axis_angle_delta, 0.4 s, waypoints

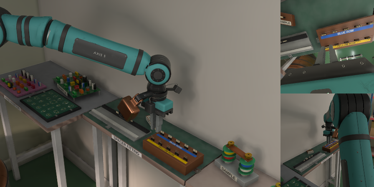R 934 16 91, 0 0 -100, 74 -67 0, 14. Base. Camera 959 -1019 764, -7 88 -46, 100 8 1

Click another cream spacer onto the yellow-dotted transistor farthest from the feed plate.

position: 6.7 -8.5 0.0; rotation: 1.00 -0.03 0.02 0.3; gripper: 0.8
base: 0.0 0.0 0.0
